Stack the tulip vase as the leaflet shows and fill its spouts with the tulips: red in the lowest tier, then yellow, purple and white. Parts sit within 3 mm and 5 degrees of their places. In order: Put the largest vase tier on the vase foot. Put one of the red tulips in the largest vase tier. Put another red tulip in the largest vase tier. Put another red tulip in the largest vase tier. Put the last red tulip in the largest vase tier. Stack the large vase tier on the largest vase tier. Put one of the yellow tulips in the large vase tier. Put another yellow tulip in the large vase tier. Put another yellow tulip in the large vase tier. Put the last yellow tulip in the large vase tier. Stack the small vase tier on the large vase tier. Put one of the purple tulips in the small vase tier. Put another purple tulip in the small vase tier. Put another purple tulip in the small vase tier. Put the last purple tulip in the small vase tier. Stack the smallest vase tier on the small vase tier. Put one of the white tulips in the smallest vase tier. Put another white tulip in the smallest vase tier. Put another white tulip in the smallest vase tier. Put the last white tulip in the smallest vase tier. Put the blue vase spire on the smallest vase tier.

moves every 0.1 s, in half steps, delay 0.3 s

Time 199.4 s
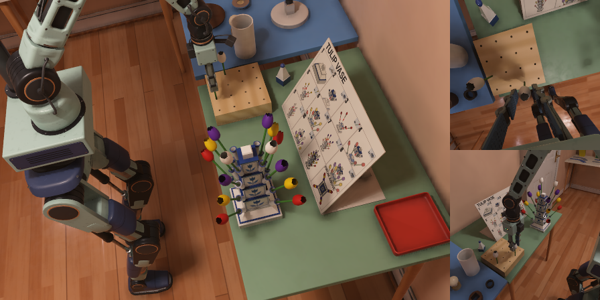C554 R453778520501600501521501402038e410635495

hold
hold
hold
hold
hold
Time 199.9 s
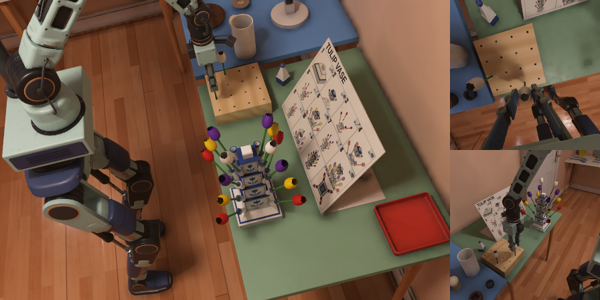C554 R453778520501600501521501402028e410635495

R500498500
R500484500
R500466500
R500442500
R500422497
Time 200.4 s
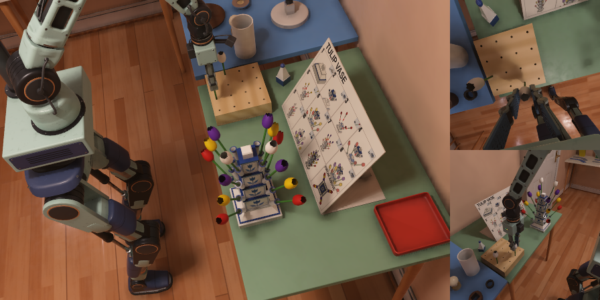C554 R453776520501600501521501402027e409634494

R503410480500500500500
R506410461499500499500
R510414441499500499500
R511416428497500497500
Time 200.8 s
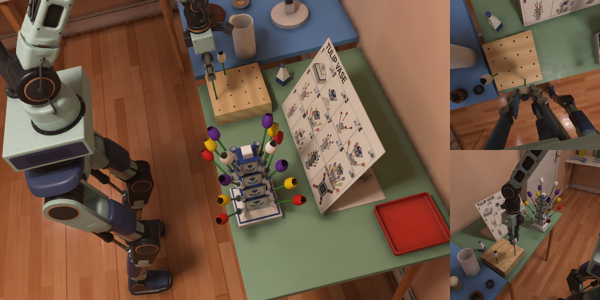C554 R454759517502600502521501402027e401625489

R514420420496500496500
R514426417494500497500
R513428415494500497500
R514430414494500494500
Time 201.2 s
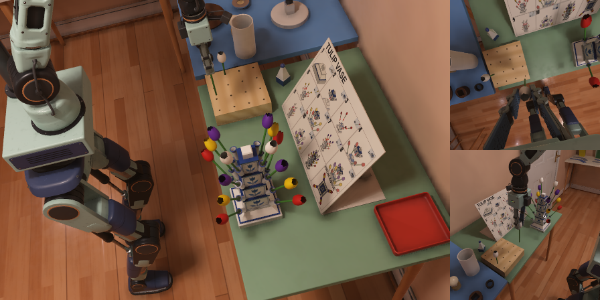C554 R456742503505600500521499402027e390616478

R514432411493502493500
R516432410493502493500
R517432408492500491500
R516436410492500491500
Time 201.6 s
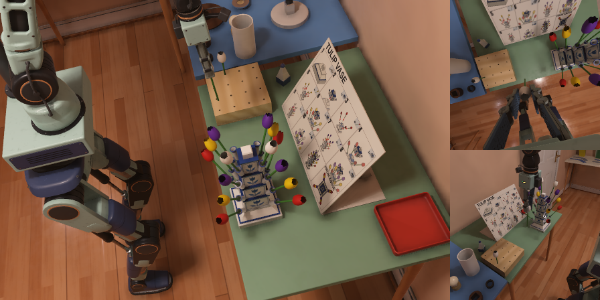C554 R459725482509599496520494402027e379612470

R513442404492500491500
R512452400492500491500
R510468396493500493500
R509482394494500494500
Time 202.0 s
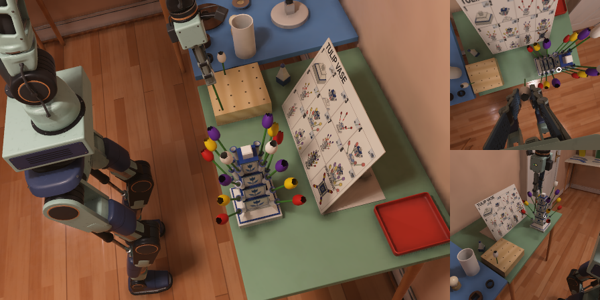C554 R462713464515598491520488403027e370609464

R509500411494500494500
R508512434
R506514463
R506508486
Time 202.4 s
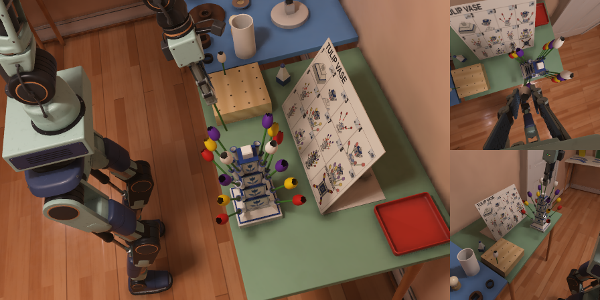C554 R464708443520597488520484403027e368609462

hold
hold
hold
hold
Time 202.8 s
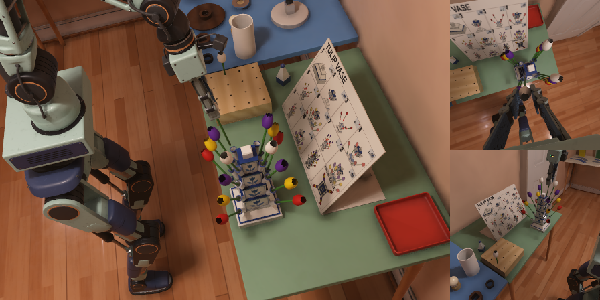C554 R464711438520597487519483403027e370609461

hold
R503512500
R508524500499502499500
R511534497
R510538496
R509540495
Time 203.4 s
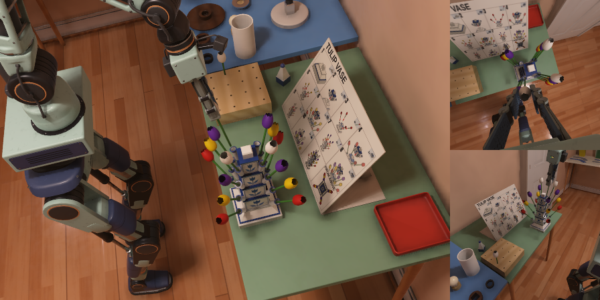C554 R465713438521597486519482403027e372610462

R509536495
R504524496
R503512497
hold
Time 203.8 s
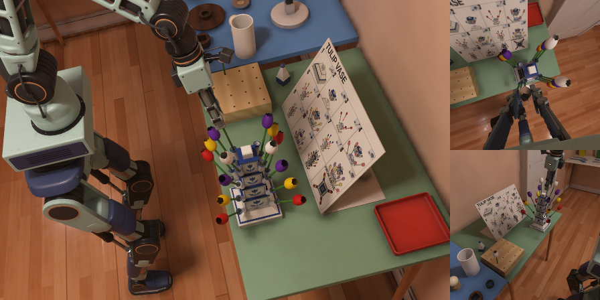C554 R467722436521597486519482403027e378611462

hold
R500500500499500501516
hold
hold
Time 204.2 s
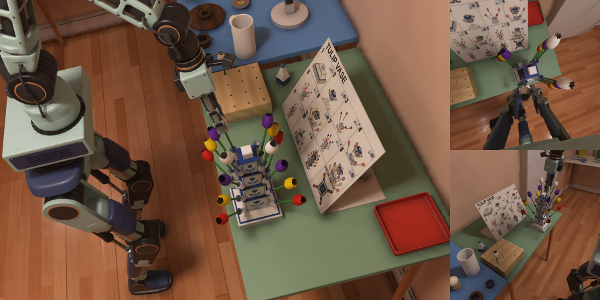C554 R468723436521597486519482403027e379611462

hold
R500498500
R497486503
R494472506
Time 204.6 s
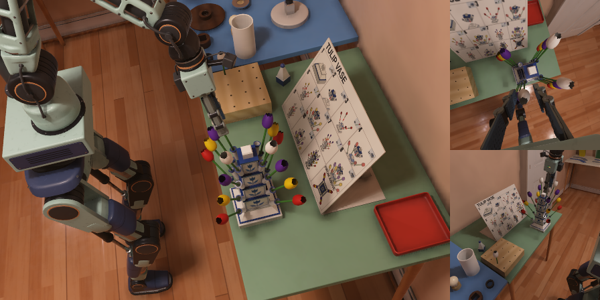C554 R468723436520597485519482403044e379611462

R488454514
R484442527501498501500
R481448555503494503500
R481464582503492506495
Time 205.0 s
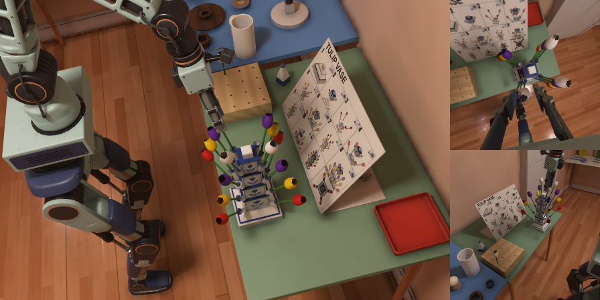C554 R466717438520597485519482404044e375610462

R485488600503490506500
R490510604503490506500
R491530603503490506500
R495542602504490507500
